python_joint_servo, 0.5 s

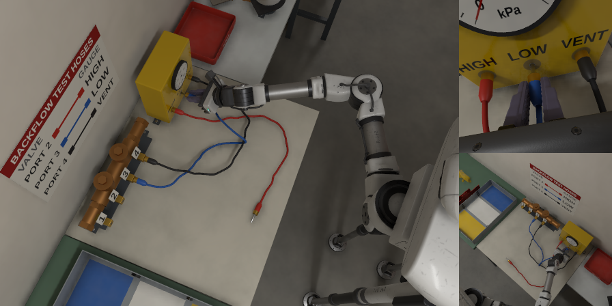R joints 64 96 -101 95 -125 32 49, 934 -144 56, 82 8 -57, 10 -100 0, 16. Torso joints 620. Camera 527 421 1279, 15 -33 -93, -89 -46 3
arm.servo_j([1.122, 1.668, -1.757, 1.660, -2.175, 0.559, 0.859])
arm.gripper.move(0.016)
torso.move(0.620)

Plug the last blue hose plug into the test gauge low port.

arm.servo_j([1.062, 1.662, -1.766, 1.570, -2.132, 0.541, 0.813])
arm.gripper.move(0.000)
